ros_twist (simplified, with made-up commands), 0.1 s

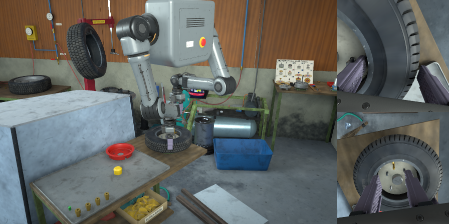R 219 -263 241, 0 0 -100, -100 5 0, 43. L 143 -96 101, 0 0 -100, -69 72 0, 92. Base. Camera -775 984 837, 61 -71 -35, -76 -65 -1

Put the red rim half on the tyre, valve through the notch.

right_twist: {linear: {x: 0.000, y: 0.000, z: 0.000}, angular: {x: 0.00, y: 0.00, z: 0.00}}
right_gripper: {position: 0.030}
left_twist: {linear: {x: -0.002, y: 0.003, z: 0.066}, angular: {x: 0.00, y: 0.00, z: 0.00}}
left_gripper: {position: 0.092}
cmd_vel: {linear: {x: 0.000, y: 0.000}, angular: {z: 0.00}}
